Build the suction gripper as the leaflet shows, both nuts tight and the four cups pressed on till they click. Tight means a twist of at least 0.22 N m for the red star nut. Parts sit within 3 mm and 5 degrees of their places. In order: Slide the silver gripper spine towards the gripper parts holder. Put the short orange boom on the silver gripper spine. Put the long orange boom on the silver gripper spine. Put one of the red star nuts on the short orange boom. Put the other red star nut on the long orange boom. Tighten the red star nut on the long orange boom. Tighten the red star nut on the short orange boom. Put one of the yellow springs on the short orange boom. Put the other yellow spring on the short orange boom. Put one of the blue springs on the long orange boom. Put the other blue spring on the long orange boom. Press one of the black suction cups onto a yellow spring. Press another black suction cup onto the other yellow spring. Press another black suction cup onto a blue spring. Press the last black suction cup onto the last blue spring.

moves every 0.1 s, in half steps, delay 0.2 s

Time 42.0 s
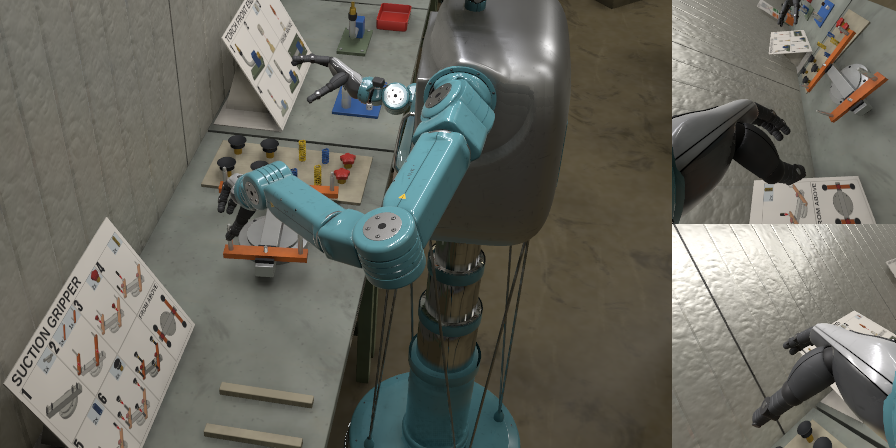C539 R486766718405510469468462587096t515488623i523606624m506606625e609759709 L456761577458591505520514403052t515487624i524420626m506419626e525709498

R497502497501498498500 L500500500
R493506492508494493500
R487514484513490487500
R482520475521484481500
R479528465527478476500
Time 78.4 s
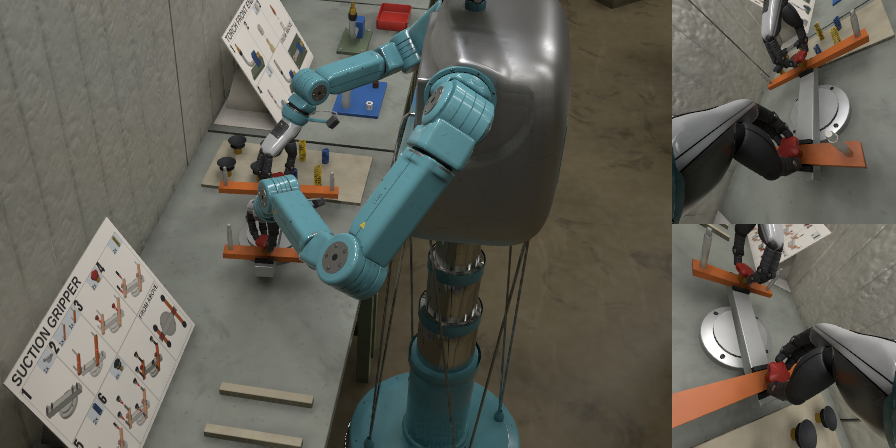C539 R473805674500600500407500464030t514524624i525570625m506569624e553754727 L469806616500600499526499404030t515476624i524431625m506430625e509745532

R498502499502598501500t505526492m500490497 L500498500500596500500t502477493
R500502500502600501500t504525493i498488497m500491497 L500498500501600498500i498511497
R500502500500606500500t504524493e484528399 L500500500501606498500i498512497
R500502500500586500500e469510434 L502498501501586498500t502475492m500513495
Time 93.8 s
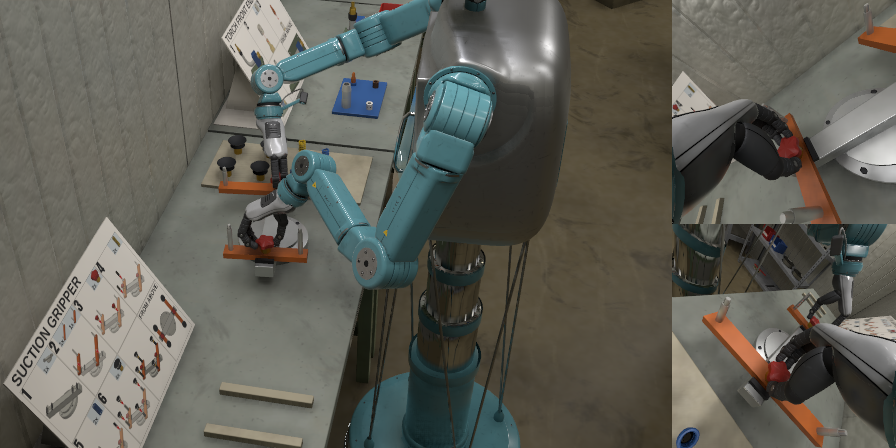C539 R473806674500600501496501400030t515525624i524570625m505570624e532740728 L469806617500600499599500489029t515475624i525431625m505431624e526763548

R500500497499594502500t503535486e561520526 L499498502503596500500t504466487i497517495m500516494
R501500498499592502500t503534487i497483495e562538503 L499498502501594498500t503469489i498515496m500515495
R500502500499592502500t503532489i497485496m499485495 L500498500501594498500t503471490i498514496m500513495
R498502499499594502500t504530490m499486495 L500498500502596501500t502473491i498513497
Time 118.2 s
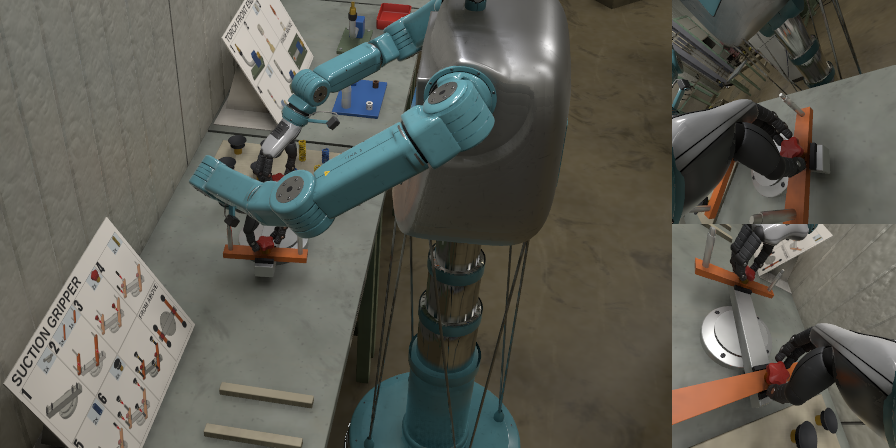C539 R472806674500600500421500439038t512520624i525573625m507573625e547746733 L469806617500600500415500447037t520480625i524428625m505428625e492736558

R502462507502496504500t502493500i500507500 L494462498505494504500t496507500i500493500m501492500
R506460518506488512500t502497500 L487458494511486509500m501496500
R513468531512480517500 L482462491516478513500t498500500
R526480547516474515500 L477464487517474514500
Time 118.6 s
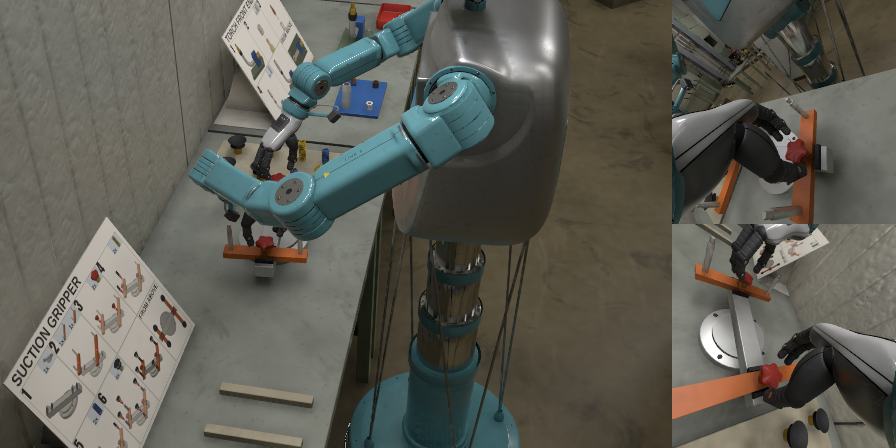C539 R473799677493600503425497434052t515513624i524581625m507580625e548743737 L467799616495600505419499441052t516487625i524420625m506420625e492735552

R539488554518472509500 L474462484516470513500
R549502555518472509500m499500500 L472460480515468510500e515486437
R555514552517474514500 L472458475515466507500
R564528549516478518500 L471458469513466503500
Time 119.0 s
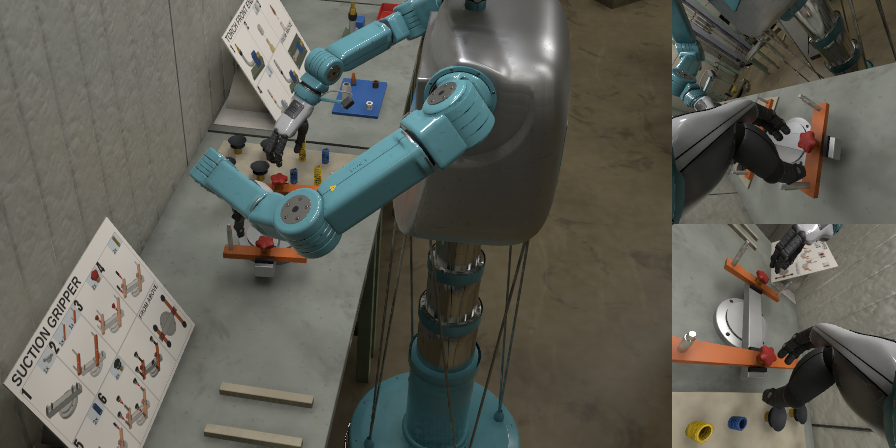C539 R481797688482597514440500420052t515513624i524581625m506580625e555735746 L461790613484598514435500424052t516487625i524420625m506420625e495733539

R566536543515480523500 L473458463511464499500
R559540529512484520500 L474460459508464496500
R547536518510490516500 L477462456505464497500
R527522509505494509500 L481464451505464497500
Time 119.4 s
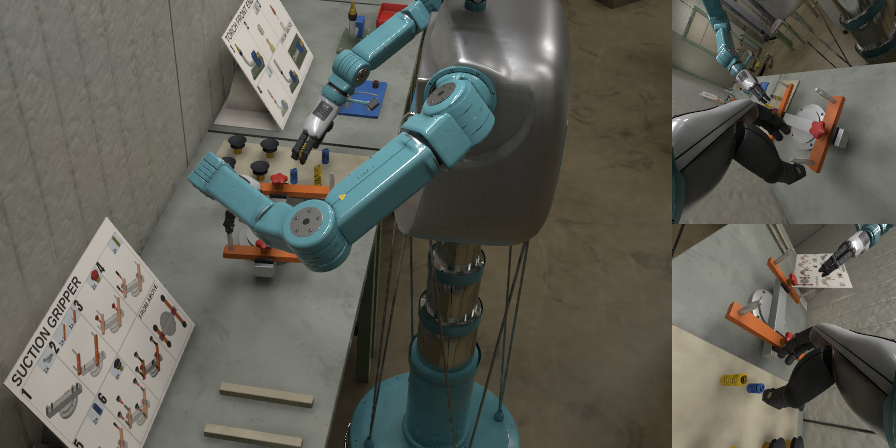C539 R493805697466592520451500413052t515513624i524581625m506580625e568730751 L455781605480597516457506410052t516487625i524420625m506420625e500730527

L487464449506464499500
L494464447506464505500
L499466448507464508500
R501500498 L504466447507464511500
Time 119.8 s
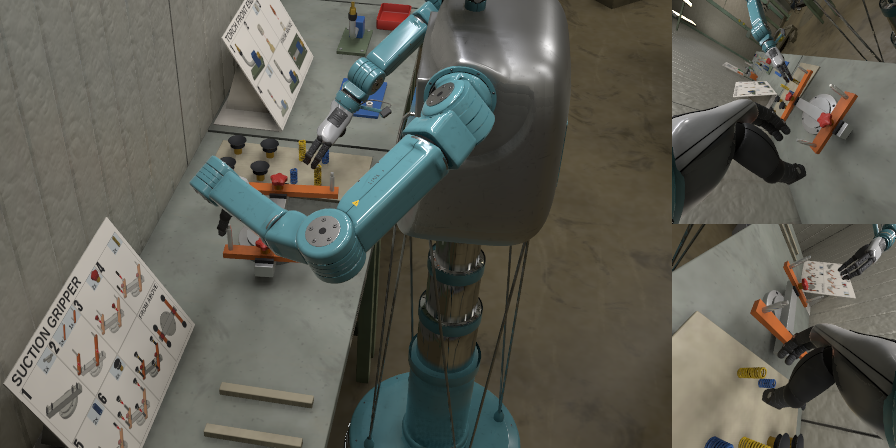C539 R495806697463591520453500412052t515513624i524581625m506580625e572730752 L453773594475596514483509402052t516487625i524420625m506420625e507725516

L506464448506464512500
L509460451504466514500
L514460454504468511500
L515466463502472510500
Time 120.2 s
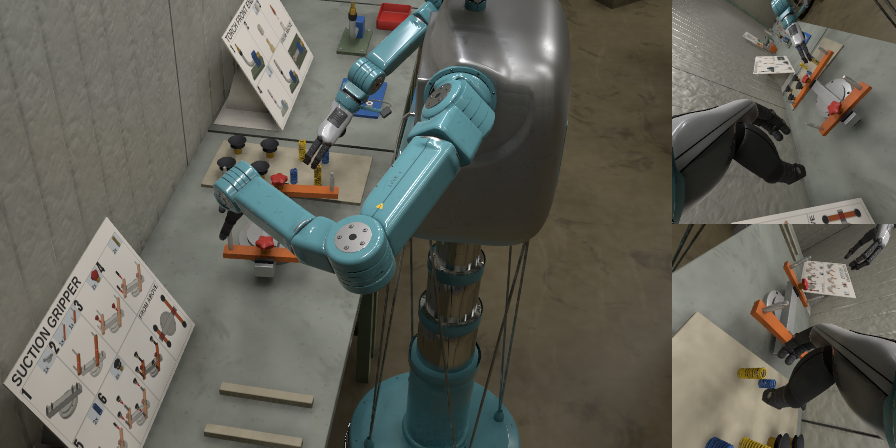C539 R495806697463591520453500412052t515513624i524581625m506580625e572730752 L454767584465593510505512401052t516487625i524420625m506420625e518717503

L514476470502478507500
L508488483502488504500
hold
hold
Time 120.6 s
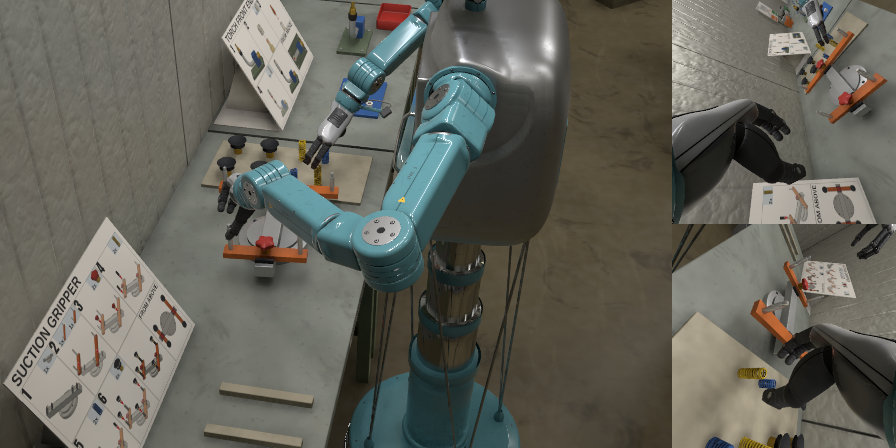C539 R495806697463591520453500412052t515513624i524581625m506580625e572730752 L456761577458591505520515403052t516487625i524420625m506420625e526710498

hold
hold
hold
hold
hold
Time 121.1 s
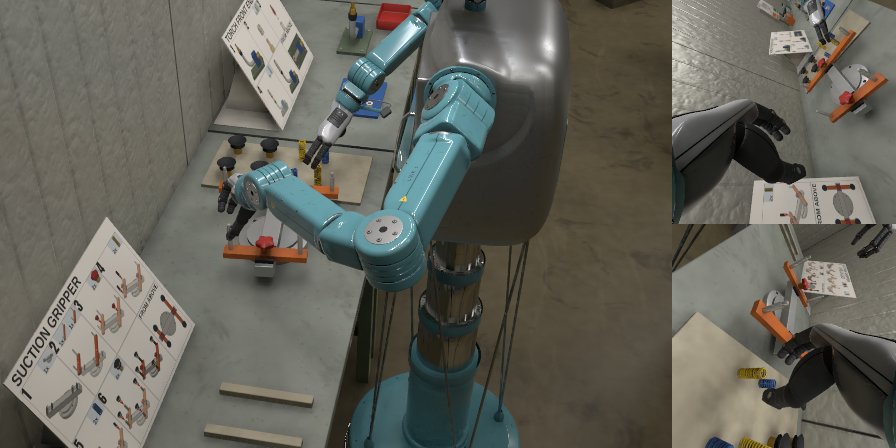C539 R495806697463591520453500412052t515513624i524581625m506580625e572730752 L456761577458591505520515403052t516487625i524420625m506420625e526710498

R498516499t500505500i500495500m500495500
R497536497
R497550497t500505500i500495500m500495500
R498554499i499499500m500499500
R500548500t501511498i499495499m500495499
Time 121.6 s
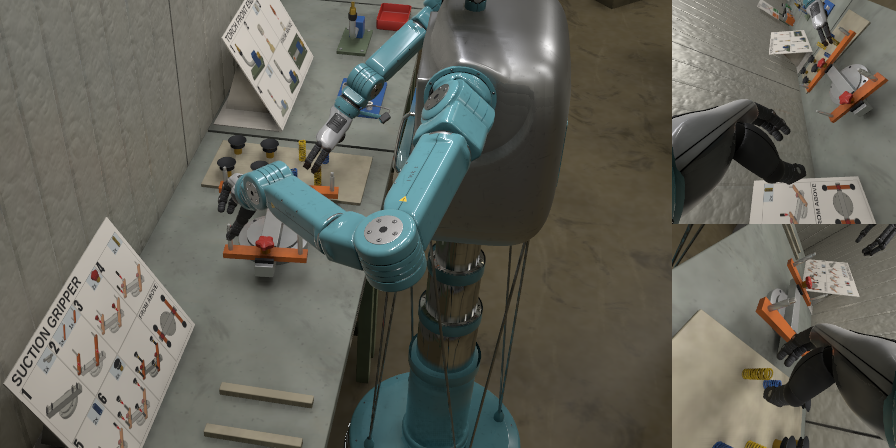C539 R495814697463591520453500412042t515518624i524575625m506575625e571734749 L456761577458591505520515403052t516487625i524420625m506420625e526710498

R500534500t500501500i500499500m500499500
R500518500t500507499i500495500m500496499
Rt499496501i500501501m500502501
hold
